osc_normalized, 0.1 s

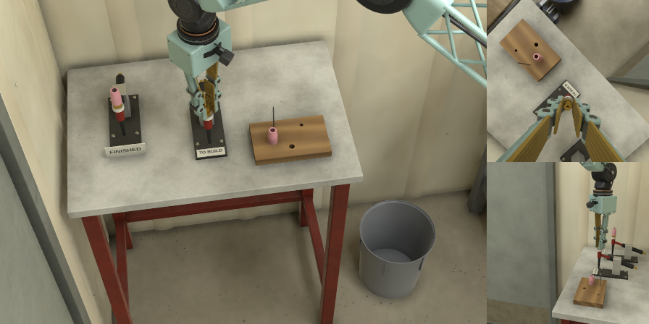R 666 767 165, 0 0 -100, -62 79 0, 22. Camera -609 799 1593, 61 -5 -79, -13 -99 -3

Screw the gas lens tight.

[0.000, 0.000, 0.000, 0.000, 0.000, -0.240, 0.81]
